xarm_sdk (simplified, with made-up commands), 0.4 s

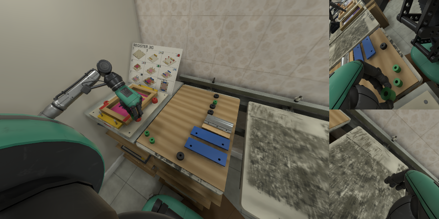R 446 -330 957, 2 -2 -100, 100 -1 2, 96, tips 15 -12 123, 21 106 124, 4 106 125, -13 107 122, -28 104 102. L 335 376 915, 0 -1 -100, 5 100 -1, 15, tips 15 -31 124, 24 -62 125, 6 -60 125, -10 -43 56, -22 -42 51. Base. Head 30 38. Camera 119 71 1287, 60 38 -71, 49 -87 -4
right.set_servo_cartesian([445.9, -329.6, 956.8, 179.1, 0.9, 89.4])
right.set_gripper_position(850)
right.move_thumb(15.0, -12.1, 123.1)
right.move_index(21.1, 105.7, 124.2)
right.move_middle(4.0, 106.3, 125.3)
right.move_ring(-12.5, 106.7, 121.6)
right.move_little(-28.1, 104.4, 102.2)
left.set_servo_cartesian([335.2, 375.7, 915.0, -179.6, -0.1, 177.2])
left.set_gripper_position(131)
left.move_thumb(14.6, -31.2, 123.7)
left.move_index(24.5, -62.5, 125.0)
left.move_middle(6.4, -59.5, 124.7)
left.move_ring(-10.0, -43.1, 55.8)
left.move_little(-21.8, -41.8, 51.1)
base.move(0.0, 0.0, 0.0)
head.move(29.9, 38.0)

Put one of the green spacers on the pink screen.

right.set_servo_cartesian([446.0, -329.3, 956.2, 179.2, 1.0, 89.5])
right.move_thumb(14.9, -12.0, 123.1)
left.set_servo_cartesian([296.6, 474.8, 910.8, -179.8, -0.5, 161.7])
left.set_gripper_position(3)
left.move_thumb(17.6, -46.2, 119.7)
left.move_index(22.4, -51.9, 121.3)
left.move_middle(6.0, -54.5, 122.3)
left.move_ring(-10.3, -42.5, 56.0)
left.move_little(-21.2, -41.0, 51.3)
base.move(0.0, -0.2, 0.0)
